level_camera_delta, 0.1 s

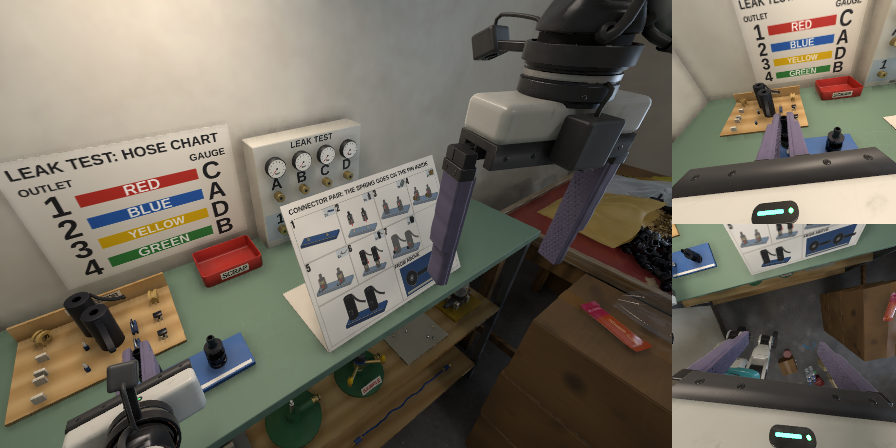R 173 219 255, 0 100 0, 97 0 23, 128. L -303 435 283, -55 35 76, 81 0 59, 12. Base. Camera 558, 0 56 83, 100 0 0

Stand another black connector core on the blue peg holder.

R500500500 L501519500500502500489 B500500500
